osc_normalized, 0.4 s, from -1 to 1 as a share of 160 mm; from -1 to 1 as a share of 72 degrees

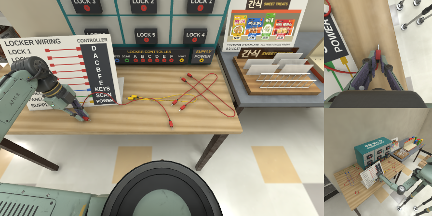R 591 350 23, -7 -24 -97, -96 28 0, 12. Base. Head 0 53. Camera 230 0 563, 60 0 -80, 0 -100 0

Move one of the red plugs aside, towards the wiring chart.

[0.000, 0.000, -0.002, 0.000, 0.000, 0.000, 0.58, 0.000, 0.000, 0.000, 0.000, 0.000]
